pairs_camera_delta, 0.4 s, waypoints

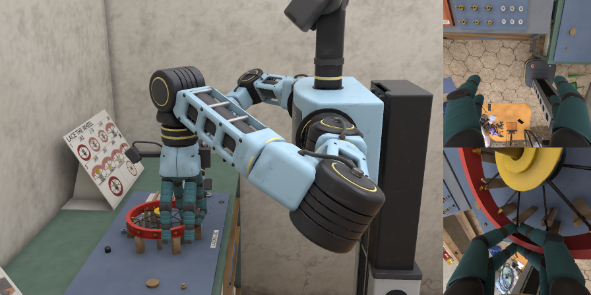R -85 211 1328, -5 96 -27, 35 27 90, 0, tips 19 -8 129, 19 7 130, -19 5 129, -19 -5 129. L -64 118 798, 2 95 30, 8 -30 95, 112, tips 19 66 131, 19 -66 131, -19 -66 131, -19 66 131. Base. Camera 683, -2 -95 -30

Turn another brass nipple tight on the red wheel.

R: position x=-1 y=-3 z=-1 rotation rx=+2.0 ry=+0.9 rz=-1.3 grip=+1 thumb thumb_x=+0 thumb_y=-1 thumb_z=+0 index index_x=+0 index_y=+1 index_z=+0 middle middle_x=+0 middle_y=+1 middle_z=+0 ring ring_x=+0 ring_y=-1 ring_z=+0 | base forward=+0 left=+0 turn_left=+0.0
